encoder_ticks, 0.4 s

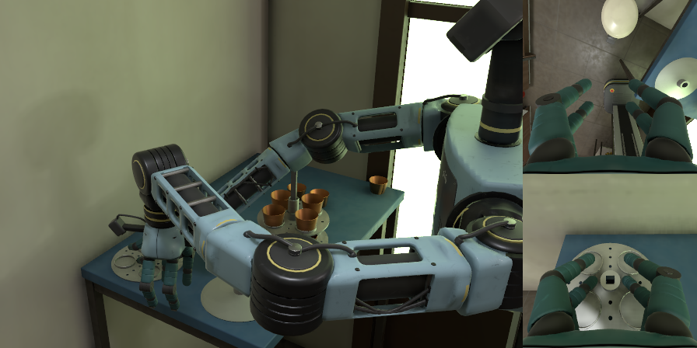R joints 83 8 -131 47 43 -44 -164, 741 -196 36, 76 -29 -57, -36 -93 0, 38, tips 19 -27 131, 19 27 130, -19 26 130, -19 -26 130. L joints 93 30 -86 77 -89 96 -43, 553 150 202, 0 0 -100, 0 -100 0, 49, tips 19 33 131, 19 -32 131, -19 -32 131, -19 32 131. Torso joints 691. Base. Camera 247 927 825, 17 -88 -45, -98 -19 0
2991,2135,557,2578,2537,1549,181,38,19,-27,131,19,27,130,-19,26,130,-19,-26,130,3103,2393,1072,2922,1034,3139,1556,49,19,33,131,19,-32,131,-19,-32,131,-19,32,131,691,0,0,2048

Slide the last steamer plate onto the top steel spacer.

2989,2135,557,2577,2534,1550,184,42,19,-29,131,19,30,131,-19,29,131,-19,-29,130,3103,2393,1072,2922,1034,3139,1555,49,19,32,131,19,-33,131,-19,-33,131,-19,33,131,691,0,0,2048
